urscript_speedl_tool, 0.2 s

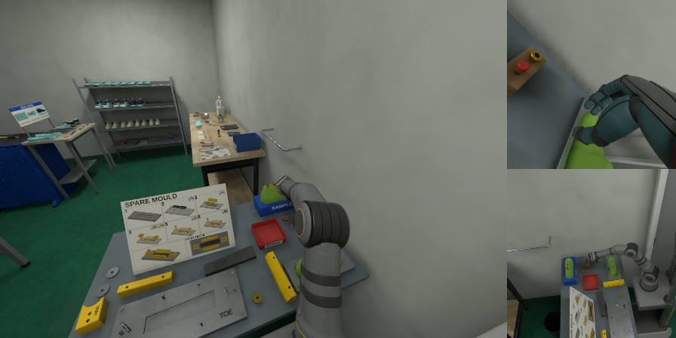R 230 576 526, 2 99 -16, 99 0 16, 29, tips 13 18 104, 18 60 105, 4 60 105. Base. Camera 722, 0 51 86, 100 0 0

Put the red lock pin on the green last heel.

speedl(in_tool([0.066, 0.017, -0.012, -0.09, 0.07, -0.72]), a=5)
rq_move(161)
set_thumb([0.000, 0.000, 0.000])
set_index([0.000, 0.000, 0.000])
set_middle([0.000, 0.000, 0.000])
set_base([0.000, 0.000, 0.00])
